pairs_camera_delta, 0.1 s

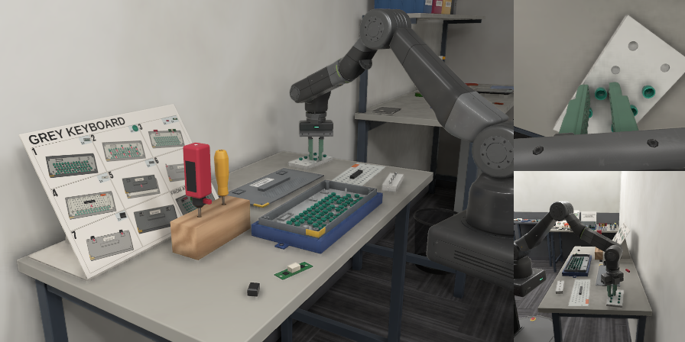R 200 -50 1638, 2 96 28, -100 0 8, 20. Base. Camera 448, -2 -96 -28

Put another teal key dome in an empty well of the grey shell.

position x=-1 y=-1 z=+2 rotation rx=+0.1 ry=+0.0 rz=+0.0 grip=-10 | base forward=+0 left=+0 turn_left=+0.0
